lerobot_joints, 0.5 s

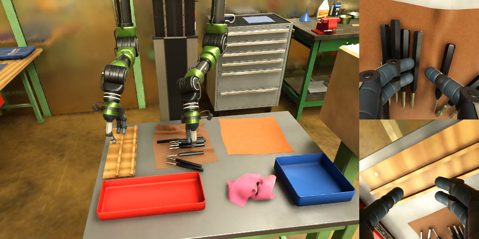R joints -3 4 93 -12 -58 -161, 558 -213 953, 0 1 -100, -97 23 0, 44, tips 0 -31 146, 12 30 147, -12 30 147. L joints -22 4 81 -24 -52 -140, 520 81 884, -1 0 -100, 99 15 -1, 15, tips 0 17 145, 12 -15 147, -12 -15 147. Torso joints 806. Base. Camera 1395 76 1560, -84 -4 -54, -3 100 -4
{"right_j1.pos": -3.2, "right_j2.pos": 3.8, "right_j3.pos": 92.7, "right_j4.pos": -12.0, "right_j5.pos": -58.1, "right_j6.pos": -160.8, "right_grip.pos": 35, "right_thumb_x.pos": 0.0, "right_thumb_y.pos": -30.9, "right_thumb_z.pos": 145.7, "right_index_x.pos": 11.5, "right_index_y.pos": 30.1, "right_index_z.pos": 146.5, "right_middle_x.pos": -11.5, "right_middle_y.pos": 29.7, "right_middle_z.pos": 146.9, "left_j1.pos": -22.1, "left_j2.pos": 3.7, "left_j3.pos": 81.4, "left_j4.pos": -24.3, "left_j5.pos": -52.3, "left_j6.pos": -140.0, "left_grip.pos": 12, "left_thumb_x.pos": 0.0, "left_thumb_y.pos": 16.8, "left_thumb_z.pos": 145.3, "left_index_x.pos": 11.5, "left_index_y.pos": -15.4, "left_index_z.pos": 146.9, "left_middle_x.pos": -11.5, "left_middle_y.pos": -15.1, "left_middle_z.pos": 146.6, "t1.pos": 805.6, "forward.pos": 0.0, "left.pos": 0.0, "turn_left.pos": 0.0}

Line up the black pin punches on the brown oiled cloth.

{"right_j1.pos": -3.2, "right_j2.pos": 3.8, "right_j3.pos": 92.7, "right_j4.pos": -12.0, "right_j5.pos": -58.1, "right_j6.pos": -160.8, "right_grip.pos": 35, "right_thumb_x.pos": 0.0, "right_thumb_y.pos": -30.7, "right_thumb_z.pos": 145.7, "right_index_x.pos": 11.5, "right_index_y.pos": 30.2, "right_index_z.pos": 146.5, "right_middle_x.pos": -11.5, "right_middle_y.pos": 29.4, "right_middle_z.pos": 147.0, "left_j1.pos": -21.7, "left_j2.pos": 4.8, "left_j3.pos": 78.2, "left_j4.pos": -24.7, "left_j5.pos": -50.2, "left_j6.pos": -139.4, "left_grip.pos": 12, "left_thumb_x.pos": 0.0, "left_thumb_y.pos": 16.9, "left_thumb_z.pos": 145.2, "left_index_x.pos": 11.5, "left_index_y.pos": -15.8, "left_index_z.pos": 147.0, "left_middle_x.pos": -11.5, "left_middle_y.pos": -15.4, "left_middle_z.pos": 146.7, "t1.pos": 805.6, "forward.pos": -0.1, "left.pos": 0.2, "turn_left.pos": 0.0}
